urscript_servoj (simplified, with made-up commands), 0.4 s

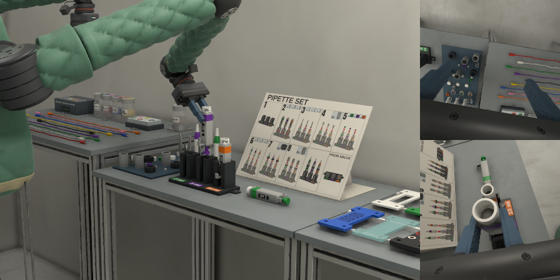R joints 113 17 -123 101 -87 104 -20, 754 -99 218, 5 -70 -71, -100 -7 0, 29. L joints 123 64 -100 127 113 -97 62, 569 297 412, 0 0 -100, 0 100 0, 110. Torso joints 707. Camera -619 -1731 591, 64 74 -20, 76 -65 0
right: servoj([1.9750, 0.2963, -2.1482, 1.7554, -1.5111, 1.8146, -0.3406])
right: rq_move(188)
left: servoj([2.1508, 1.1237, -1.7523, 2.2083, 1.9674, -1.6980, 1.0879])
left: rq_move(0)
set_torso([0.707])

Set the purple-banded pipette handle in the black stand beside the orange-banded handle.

right: servoj([1.9420, 0.2822, -2.1650, 1.7445, -1.5337, 1.8040, -0.3246])
right: rq_move(254)
left: servoj([2.1504, 1.1230, -1.7526, 2.2074, 1.9671, -1.6978, 1.0875])
